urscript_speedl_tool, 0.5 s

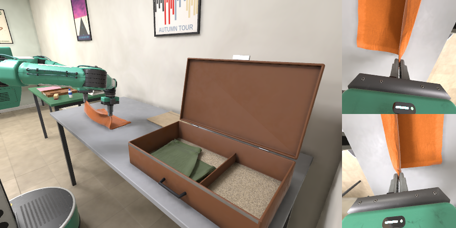R -421 435 1185, -9 99 -10, 69 14 71, 5. L -736 435 1519, -10 99 -9, -71 -14 -69, 4. Base. Camera 1345, 0 35 94, 100 1 0

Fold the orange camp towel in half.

speedl(in_tool([-0.001, 0.093, 0.005, 0.22, 0.00, 0.04]), a=5) # right
rq_move(240) # right
speedl(in_tool([0.002, -0.091, 0.006, -0.22, 0.00, -0.05]), a=5) # left
rq_move(255) # left
set_base([0.000, 0.000, 0.000])
